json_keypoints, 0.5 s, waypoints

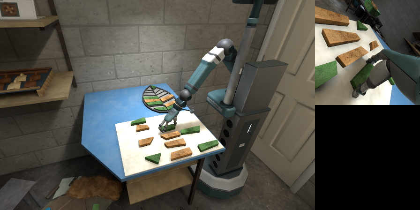R -39 578 29, 11 3 -99, -30 95 0, 94, tips 15 -10 124, 22 95 127, 3 102 125. Base. Camera -756 914 711, 79 -28 -54, -32 -95 2
{"arm": {"points": [-52.2, 574.8, 148.6, -22.2, 524.2, 29.5, -56.3, 632.8, 29.2], "thumb": [15.2, -10.5, 123.5], "index": [21.8, 94.9, 127.3], "middle": [3.3, 101.9, 124.9]}, "base": [0.0, 0.0, 0.000]}

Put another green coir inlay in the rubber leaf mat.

{"arm": {"points": [-51.6, 576.3, 168.7, -23.8, 532.9, 49.6, -53.1, 627.3, 49.4], "thumb": [15.1, 2.8, 126.7], "index": [20.8, 96.5, 126.4], "middle": [4.3, 93.9, 125.1]}, "base": [-0.7, 0.0, 0.000]}
